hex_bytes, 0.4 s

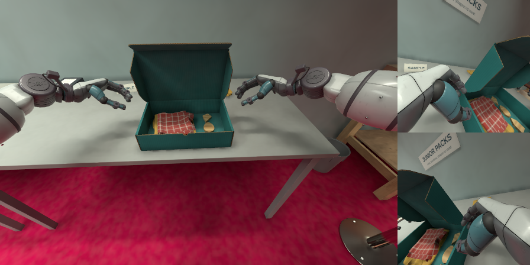R 188 333 593, -81 58 -10, -18 -8 98, 42, tips 21 27 153, 30 89 154, 6 90 154. L -310 336 568, 81 59 -1, -8 10 -99, 42, tips 21 -27 154, 30 -89 154, 6 -89 154. Base. Head -5 42. Camera 490, 0 67 74, 100 0 0

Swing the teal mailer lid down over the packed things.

9F098268C8C68896B9A528008008008008008008008008009F767A6827478A5927A5D800800800800800800800800800800800800800800
